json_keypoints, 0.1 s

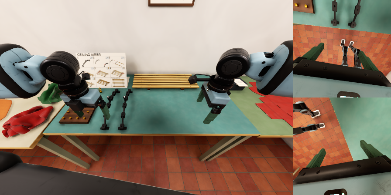R 473 -194 233, 0 0 -100, 100 -1 0, 110. L 379 261 233, -2 -4 -100, 2 -100 4, 110. Base. Head 8 44. Camera 171 11 565, 71 10 -69, 14 -99 0
{"right": {"points": [473.1, -194.3, 352.8, 407.7, -193.3, 233.1, 537.6, -194.7, 232.6]}, "left": {"points": [381.5, 266.1, 352.6, 380.5, 195.9, 235.6, 378.3, 325.7, 229.9]}, "base": [0.0, 0.0, 0.000], "head": [0.139, 0.767]}

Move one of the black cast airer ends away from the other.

{"right": {"points": [473.3, -193.9, 353.1, 408.0, -192.9, 233.3, 538.0, -194.3, 232.9]}, "left": {"points": [382.7, 263.8, 352.7, 382.3, 196.8, 233.8, 380.1, 326.7, 231.6]}, "head": [0.142, 0.765]}
